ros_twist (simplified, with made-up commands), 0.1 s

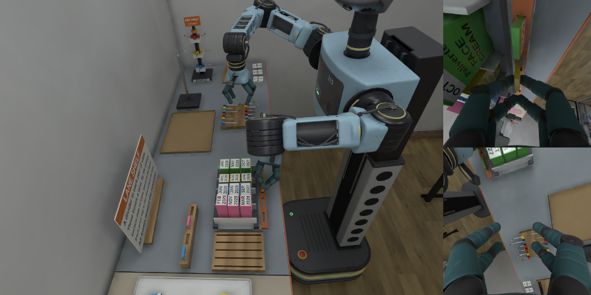R 382 -162 1072, 0 0 -100, 93 -37 0, 49, tips 19 -33 131, 19 32 131, -19 32 131, -19 -33 131. L 332 107 871, 29 54 -79, -96 12 -26, 1, tips 19 9 130, 19 -8 130, -19 -4 130, -19 5 130. Base. Camera 423 694 1656, 5 -72 -70, -99 5 -12

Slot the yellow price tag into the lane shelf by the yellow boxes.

right_twist: {linear: {x: 0.000, y: 0.000, z: 0.000}, angular: {x: 0.00, y: 0.00, z: 0.00}}
right_gripper: {position: 0.050}
right_thumb: {thumb_x: 0.000, thumb_y: 0.000, thumb_z: 0.000}
right_index: {index_x: 0.000, index_y: 0.000, index_z: 0.000}
right_middle: {middle_x: 0.000, middle_y: 0.000, middle_z: 0.000}
right_ring: {ring_x: 0.000, ring_y: 0.000, ring_z: 0.000}
left_twist: {linear: {x: 0.006, y: 0.002, z: -0.023}, angular: {x: 0.02, y: 0.15, z: -0.02}}
left_gripper: {position: 0.000}
left_thumb: {thumb_x: 0.000, thumb_y: 0.000, thumb_z: 0.000}
left_index: {index_x: 0.000, index_y: 0.000, index_z: 0.000}
left_middle: {middle_x: 0.000, middle_y: 0.000, middle_z: 0.000}
left_ring: {ring_x: 0.000, ring_y: 0.000, ring_z: 0.000}
cmd_vel: {linear: {x: 0.000, y: 0.000}, angular: {z: 0.00}}
